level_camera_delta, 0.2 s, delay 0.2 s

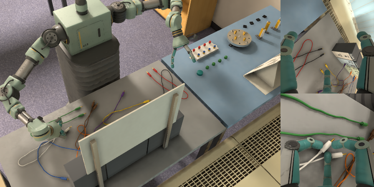R -400 1459 858, 15 82 55, 94 -29 17, 22, tips 0 -19 132, 17 10 133, -16 11 132. L 304 1218 1174, 35 67 -65, 33 -74 -59, 142, tips 0 82 147, 71 -41 147, -71 -41 147. Base. Camera 2317, 3 79 61, 100 -3 0

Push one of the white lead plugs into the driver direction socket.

R500503501501500500486t500506501i492495500m505496501 L500500499500500500500 B500500500
